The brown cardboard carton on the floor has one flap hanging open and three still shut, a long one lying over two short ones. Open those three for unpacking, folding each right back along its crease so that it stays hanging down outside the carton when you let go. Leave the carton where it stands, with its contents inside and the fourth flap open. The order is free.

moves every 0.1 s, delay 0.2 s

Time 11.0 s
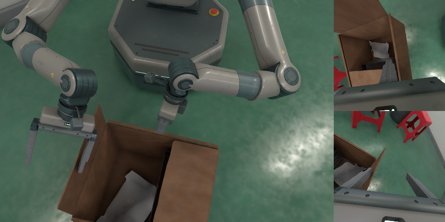C564 R420691300465574442409459502128e386667400 L498715334479595477528529592000e589679365

R447539517497498486500 L496501473490507488500
R453547515497498486500 L497501474490506488500
R459553514497498486500 L497502474489507489500
R467559512497499486500 L497502475489507489500
R473563510498499485500 L497503475490507489500
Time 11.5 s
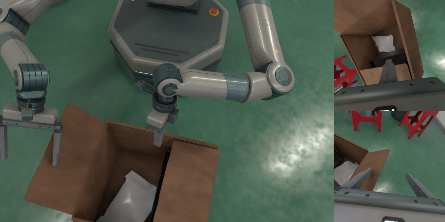C564 R399705306482577439402478501128e368677420 L496716323492593466541535584000e582674361

R482566508498499485500 L496503476490507488500
R490568506498499485500 L497505476490507488500
R501569504498499484500 L497505477490507488500
R511570502499499484500e511536515 L498506477490507489500
R521567500499499483500 L498507478490507489500
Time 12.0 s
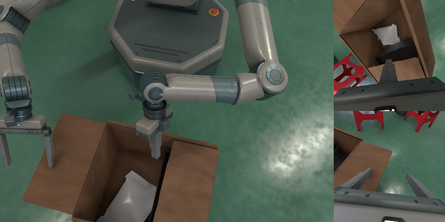C564 R390731310499577437400499500128e364689433 L495717313502588453555538574000e575671359

R529564498500499483500 L498507479490507489500
R533554497500499484500 L498508480490507489500
R533544496500500486500 L499508481490507489500
R529531496500500489500 L498508484491506490500
R524521497500500492500 L499507488493505492500
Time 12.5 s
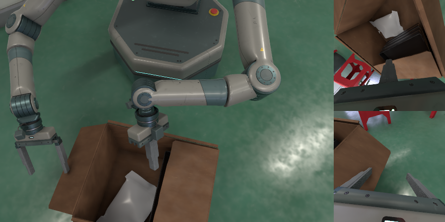C564 R399757309518575437402522498128e370702435 L494721304511580442567537564000e570669358

R515511498 L499505493495503495500
R509505499 L500502496
hold
hold
hold
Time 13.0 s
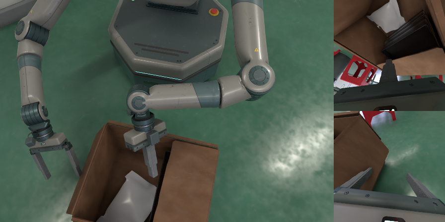C564 R406764308524573437405531499128e374705434 L493723300514574435574536557000e567670358

hold
L501499501
hold
R501498500
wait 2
R494487509 L499515491499496499500e488504501
R488474518 L499531480498491499500e476505501
R481458527 L504544468497487499500
